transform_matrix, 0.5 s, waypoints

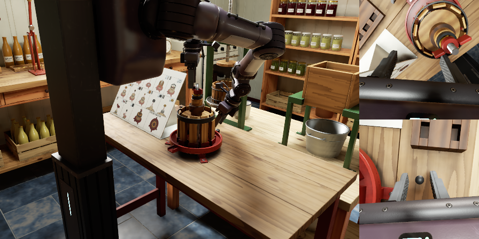R 530 -31 49, -5 47 -88, 100 10 0, 38. L 378 -6 257, 0 0 -100, -81 -58 0, 77. Base. Camera -486 -757 564, 67 64 -38, 69 -73 1
right matrix: -0.086 0.995 -0.045 0.530 0.880 0.097 0.465 -0.031 0.468 0.000 -0.884 0.049; gripper: 0.038
left matrix: 0.581 -0.814 -0.003 0.378 -0.814 -0.581 -0.005 -0.006 0.003 0.005 -1.000 0.257; gripper: 0.077
base: 0.000 0.000 0.000

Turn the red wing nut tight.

right matrix: -0.086 0.995 -0.046 0.530 0.879 0.097 0.466 -0.032 0.468 0.000 -0.884 0.048
left matrix: 0.581 -0.814 -0.001 0.406 -0.814 -0.581 -0.002 -0.047 0.001 0.002 -1.000 0.256; gripper: 0.076
